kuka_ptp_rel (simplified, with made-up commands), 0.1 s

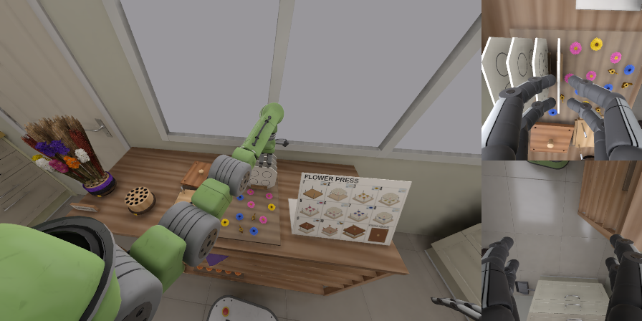R joints 67 -25 87 54 114 155 34, 238 -554 152, 0 0 -100, 98 22 0, 126, tips 18 -74 147, 18 74 147, -18 74 147, -18 -74 147. L joints -14 58 23 23 52 -136 72, 677 44 215, -4 0 -100, -99 -12 4, 16, tips 18 16 147, 18 -16 147, -18 -16 147, -18 16 146. Torso joints 780. Base. Camera 118 15 770, 69 18 -70, 25 -97 0

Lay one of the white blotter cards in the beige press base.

R: PTP_REL {A1 0.02, A2 -0.15, A3 0.11, A4 0.07, A5 -0.02, A6 0.03, A7 -0.04}
L: PTP_REL {A1 0.03, A2 -0.14, A3 0.18, A4 0.03, A5 0.08, A6 -0.10, A7 0.04}
SET_base({forward 6.3, left -5.2, turn_left 0.23})
